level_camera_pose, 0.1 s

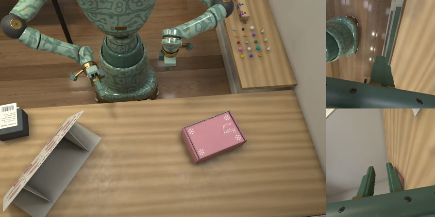R -193 1091 564, 47 18 -87, -10 98 15, 24. L 88 1056 695, -1 100 1, 4 1 -100, 0. Base. Camera 1243, 6 91 42, 100 -7 0
R452773391547518413490598515024 L522764424499600501504501400000 B500500500

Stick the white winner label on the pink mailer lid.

R451773391547518413490598515024 L521764424500600501504501400000 B500476490
